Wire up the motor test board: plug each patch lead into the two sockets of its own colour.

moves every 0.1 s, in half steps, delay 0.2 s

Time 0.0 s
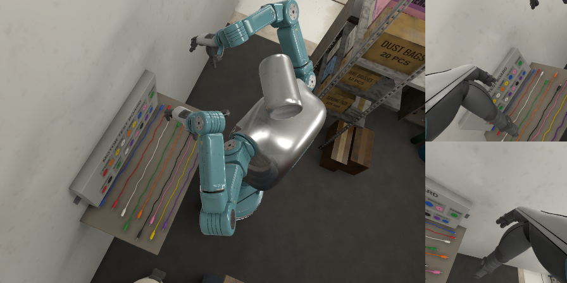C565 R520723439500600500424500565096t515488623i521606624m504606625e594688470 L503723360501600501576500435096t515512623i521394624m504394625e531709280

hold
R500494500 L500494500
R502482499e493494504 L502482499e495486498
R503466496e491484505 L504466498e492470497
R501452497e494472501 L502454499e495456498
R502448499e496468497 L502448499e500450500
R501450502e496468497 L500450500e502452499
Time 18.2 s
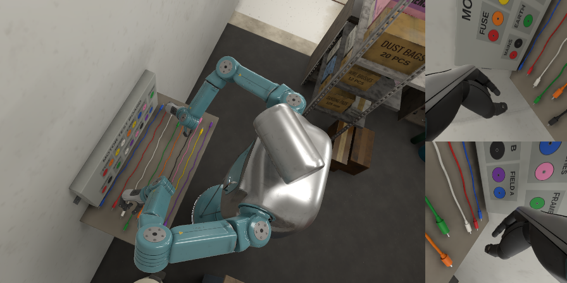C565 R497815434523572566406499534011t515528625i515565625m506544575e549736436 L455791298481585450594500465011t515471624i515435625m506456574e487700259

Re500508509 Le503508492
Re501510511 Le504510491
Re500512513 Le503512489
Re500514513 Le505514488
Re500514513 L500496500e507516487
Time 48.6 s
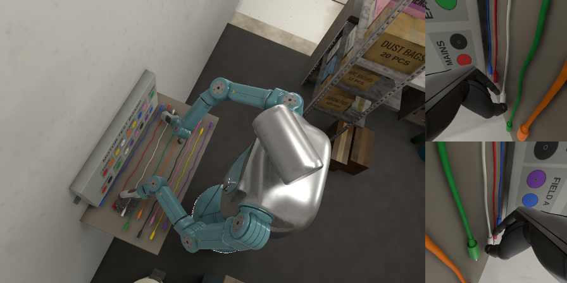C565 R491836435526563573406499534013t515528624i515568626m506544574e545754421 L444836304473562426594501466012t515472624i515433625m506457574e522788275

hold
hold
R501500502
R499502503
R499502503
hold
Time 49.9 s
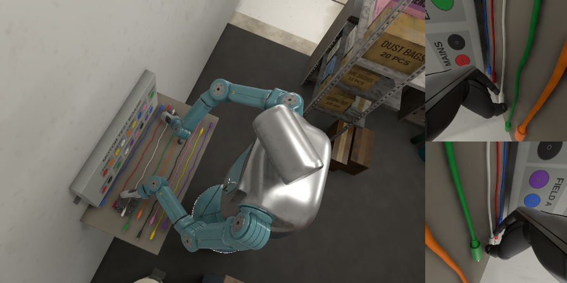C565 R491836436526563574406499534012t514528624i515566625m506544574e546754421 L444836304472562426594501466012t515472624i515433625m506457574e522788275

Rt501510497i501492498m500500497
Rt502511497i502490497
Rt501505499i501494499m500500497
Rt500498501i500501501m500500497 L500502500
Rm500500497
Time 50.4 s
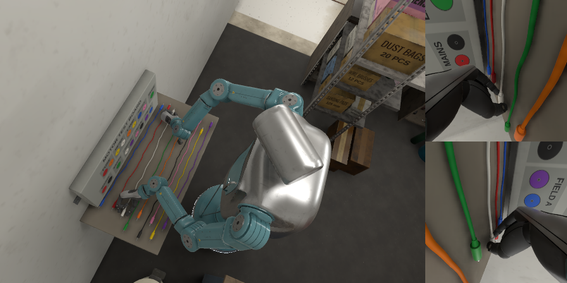C565 R491836436526562574406499534001t515536622i516560624m506544571e546754421 L444836304472562426594501466012t515472624i515433625m506457574e522788275

Rm500500497 L500502500
Lt501500500
Rt500499501m500499500
Rm500500502
Rt500496501i499503501
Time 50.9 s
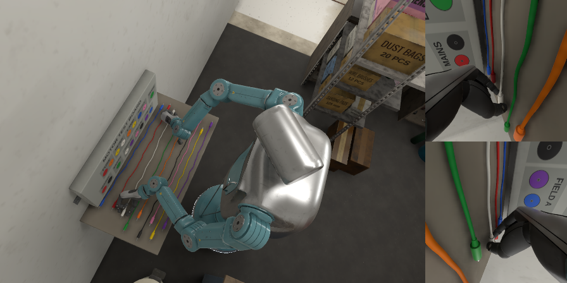C565 R491836436526563574406499534003t515534623i516561624m507544567e546754421 L444836304472562426594501466012t514472624i515433625m506457574e522788275

Rm500500502
Rt500496500m500500502
Rt501503500i500498500m500500502 L498502501t501497500i500502500
R501502502t501508498i501494498m500500501 L498504501t501496500i500503500
R501504502t502512497i502490497m500500497 L500506500t501495500i500504500
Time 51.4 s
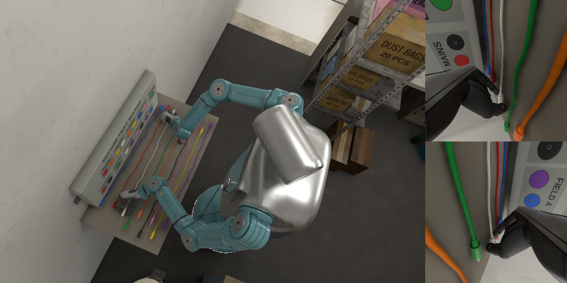C565 R491836436526563574406499534007t514531624i515563625m507544571e546754421 L444836304473562426594501466012t514472624i515433625m506457574e522788275

R500504500t502510497i502490497 Lt501495500i500505500
Rt501508498 Lt502495500i501505500
Rt501507498m500500497 Lt502495500i501507500
Rm500500497 Lt501495500i501508500
Rt501508498i501491497m500500497 Lt501494500i501510499
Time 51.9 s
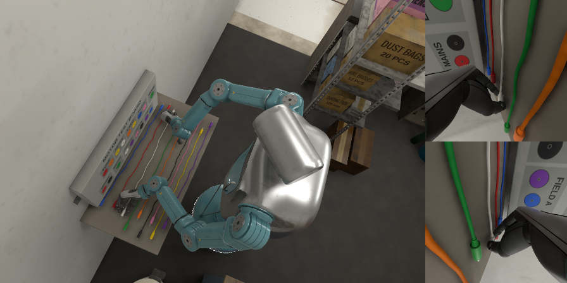C565 R491836436526562574406499534000t515537623i516559624m507544567e546754421 L443836304472561426594501465005t514466625i515436627m506457574e522788275

Rm500500497 Lt501494500i502511499
Lt501496500i502512498
R501496497500498500500 L502498499t501495498i502511497m500500499
R501474497500496500500i502490497m500501499 L504474498501504497500t502491496i503514495m500500497
R501446493500490500500t501507498i501491498 L505444502500512500500t502486495i502515495e496496462
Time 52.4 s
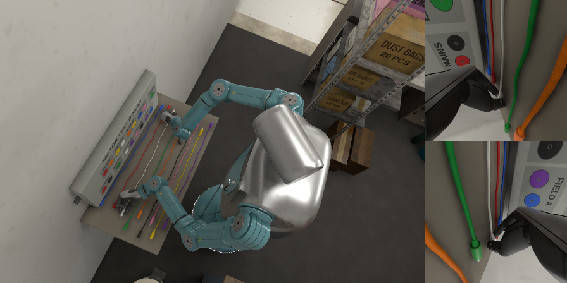C565 R491836436526562574406499534000t515537623i516559624m507544563e546754422 L443836304472562426594501465000t514464625i516441627m506457574e522788275

R501426481500478500500t501504499i501495499 L511422508500524500500t501489496i501509497m500500497
R502424470500468500500t500502499i500497499m500500501 L517418516500532500500t501492498i501507498m500500497
R499438455499464498500t501504499i501496499 L522422525500536500500t501490497i501509497m500500497
R497456443502464499500t501506498i501494498e495462512 L525430530498538501500i502511497m500500497
R495470430502464499500e494480501 L527436535498538501500t501488496i502512496m500500497
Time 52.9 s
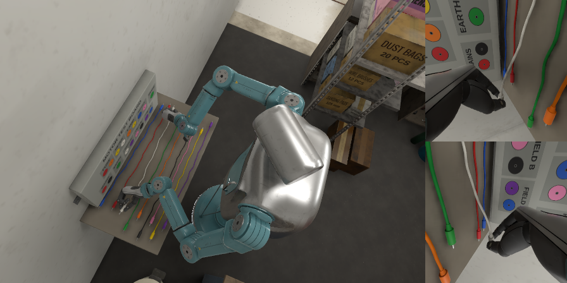C565 R491819429509563577401499512001t515536624i516559625m507545563e548741432 L446818308457562435584501445000t515464625i516442627m506456569e522787262

R493478422500464500500t500503499i500497499e500498500 L528438537498538501500t501487496i502513496m500500497
R494482420500464500500m500500501 L530436541500538500500m500500497
R492486421500464500500m500500502 L529438543500538500500t502489496i502511496m500500497
R488488421500464500500 L528440542500538500500t501491497i501509497m500499498
R484492422500462500500 L527444542500538500500t501493498i501507498
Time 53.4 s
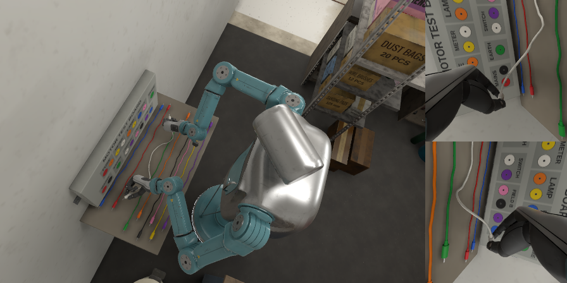C565 R488813409483562577402499479001t515536624i516559625m507544564e546739431 L453801319436561454559501419000t515464625i516442627m506456565e519783254

R479496425500462500500e480488479 L526450545500538500500t501491497i501508497m500499500
R475500430500464500500e478488475 L522458551500538500500t500492498i501508498m500500501
R467502432499464498500e487502480 L518470556500538500500
R460506433499462498500e495514487 L514480561500538500500m500501501
R457510435500462500500t501504499i501496499e493516483 L512490566500538500500m500500501
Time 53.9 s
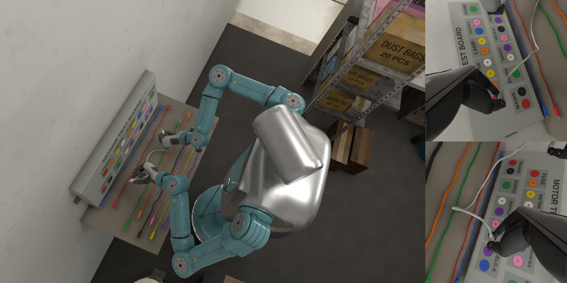C565 R481812389459562567415500448001t515536624i516559625m507544565e541738426 L459789333424561479528501404000t515464625i516441627m506455565e513779253

R456512437500462500500t501506499i501494499e495520482 L509498570500538500500t501492498
R454510438500462500500t501507498i501493498m500500499e502528486 L504504572500538500500
R452510444500464500500t501508498i501492498m500500498e505534488 L500510572500538500500t501491497i502510497
R450514452500464500500t501509497i501491497e505534488 L491512568500540500500t501489496i502511496m500500499
R447514463498464501500e500522487 L482514561499538498500t501488496i502512496m500500498
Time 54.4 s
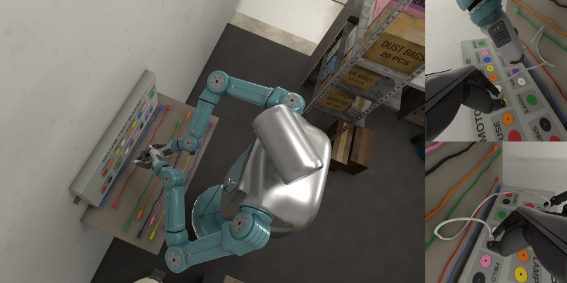C565 R467815370438562548440501420000t515536624i516559625m507545564e541744421 L461789354421561508490500401000t515464625i516442627m506456566e507775258

R446512479498466501500 L476514549499536498500t501487496i502513496
R453510493500472500500t502510497i502490497m499501499 L472510537500530500500t501486495i502514495
R467508502500480500500 L471508522500522500500m500500499
R479506507500486500500t501508498i501492498 L479504511500514500500t502490497i502511496
R489504506t501504499i500496499 L488502504t501493498i501507498
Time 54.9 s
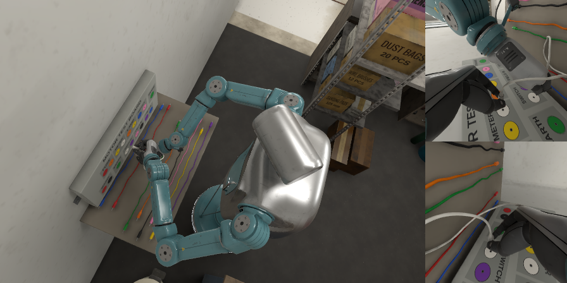C565 R455818366428562531461501408000t515537624i516558625m506545563e540747418 L454792365426562528464500407000t515464624i516442626m506455563e499767261

Rm500499501 Lm500500501
Rm500499502 Lm500500502
hold
R498500501499500498500m500500502 L498500501
R490500503498498496500 L492500502501498497500
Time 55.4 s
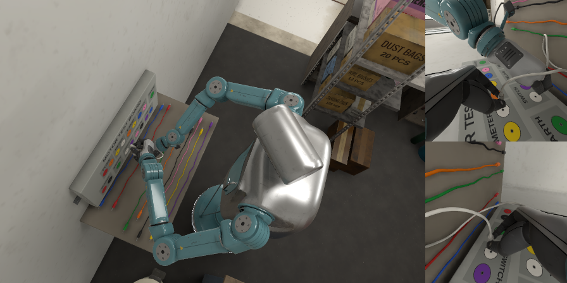C565 R454818367427562529463501407001t515536624i516559625m506544564e540747418 L453792366427561529463500407000t515464624i516441627m506455565e498765262

R484500504497496495500 L485500506501494497500
R481500508497496495500 L482500509499494498500
R481498508498498496500 L484502508499494498500
R486498507 L487502505
R488498504499500498500 L488500504
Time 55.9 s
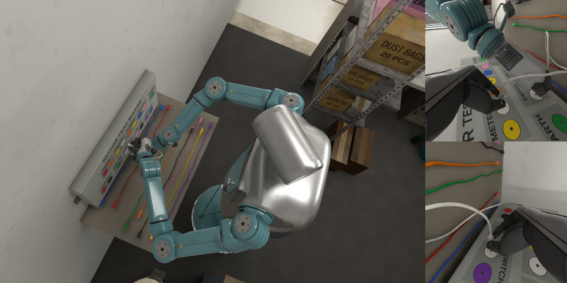C565 R450818368429565526465500406001t515536624i516559625m506545565e538745416 L450792367427563527466500406000t515464624i516441627m506455565e497765265

R490500503 L491500505
R493500504 L493500504
hold
R498500501 Lt500491497i501509497m500500501
Lt500490497i502510497m500501500
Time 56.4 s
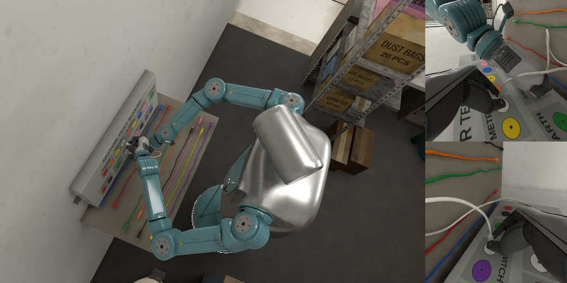C565 R448818369429566526465500406001t515536624i516559625m506545565e538745415 L448792368427563526467500406000t515464624i516441627m506455565e496764266

Lt500489497i502511497m500500499
Lt500488496i502513496m500500498
Rt500507498i501493497 Lt500487495i502514495m500499498
R496502502t500509498i502491497m500500499 Lt500486495
R493502504t500509497m500500498 Lt500487496
